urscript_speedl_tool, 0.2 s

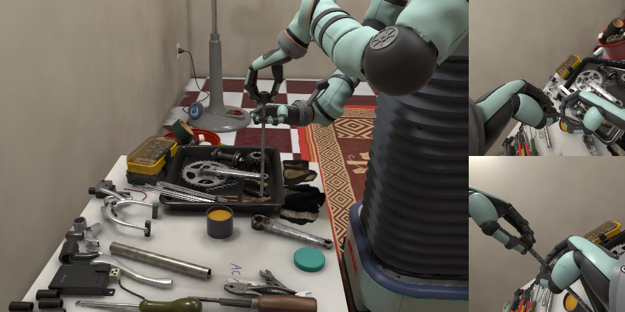R 57 365 855, -44 0 -90, -90 0 44, 0, tips 16 29 90, 16 44 91, 5 38 53. L 65 310 865, 0 100 -2, 98 0 -21, 13, tips 13 -27 105, 17 -52 105, 4 -52 105. Camera 969, 0 46 89, 100 0 0

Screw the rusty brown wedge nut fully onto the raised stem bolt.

speedl(in_tool([0.000, 0.000, 0.000, 0.00, 0.00, 0.00]), a=5) # right
rq_move(254) # right
set_thumb([0.000, 0.000, 0.000]) # right
set_index([0.000, 0.000, 0.000]) # right
set_middle([0.000, 0.000, 0.000]) # right
speedl(in_tool([0.004, 0.006, 0.000, 0.01, -0.02, 2.04]), a=5) # left
rq_move(253) # left
set_thumb([0.000, 0.000, 0.000]) # left
set_index([0.000, 0.000, 0.000]) # left
set_middle([0.000, 0.000, 0.000]) # left
